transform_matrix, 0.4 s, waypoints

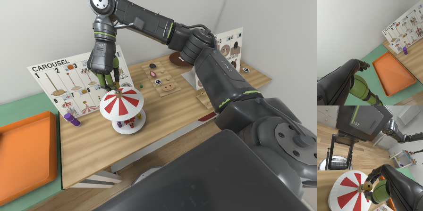R 436 -41 284, 2 1 -100, -77 64 -1, 22, tips 14 27 124, 23 64 126, 6 65 126, -10 43 56, -22 42 51. L 331 483 397, -1 0 -100, -100 0 1, 96, tips 15 12 123, 21 -106 124, 4 -106 125, -13 -107 122, -28 -104 102. Base. Head -29 54. Camera 86 -32 582, 51 -28 -81, -48 -88 0
right matrix: -0.641 -0.767 0.022 0.436 -0.767 0.641 0.009 -0.041 -0.021 -0.011 -1.000 0.284; gripper: 0.022; thumb: 0.014 0.027 0.124; index: 0.023 0.064 0.126; middle: 0.006 0.065 0.126; ring: -0.010 0.043 0.056; little: -0.022 0.042 0.051
left matrix: 0.003 -1.000 -0.008 0.331 -1.000 -0.003 -0.002 0.483 0.002 0.008 -1.000 0.397; gripper: 0.096; thumb: 0.015 0.012 0.123; index: 0.021 -0.106 0.124; middle: 0.004 -0.106 0.125; ring: -0.013 -0.107 0.122; little: -0.028 -0.104 0.102
base: 0.000 0.000 0.000
head: -0.498 0.949

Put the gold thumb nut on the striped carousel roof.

right matrix: -0.641 -0.767 0.023 0.436 -0.767 0.642 0.013 -0.041 -0.025 -0.009 -1.000 0.280; gripper: 0.008; thumb: 0.015 0.040 0.121; index: 0.022 0.058 0.123; middle: 0.006 0.058 0.123; ring: -0.010 0.043 0.055; little: -0.021 0.041 0.052
left matrix: 0.003 -1.000 -0.009 0.331 -1.000 -0.003 -0.002 0.483 0.002 0.009 -1.000 0.396
head: -0.497 0.949
